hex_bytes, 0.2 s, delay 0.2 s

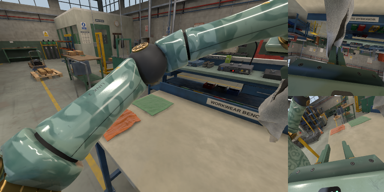R 327 266 137, -70 17 69, 71 18 68, 39. L 435 55 327, 77 50 41, -46 -2 89, 3. Base. Head 45 26. Camera 1302, 0 44 90, 100 0 0

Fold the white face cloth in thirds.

800800800800800800A4E7E07948358127EB81CFD47E182C820800800
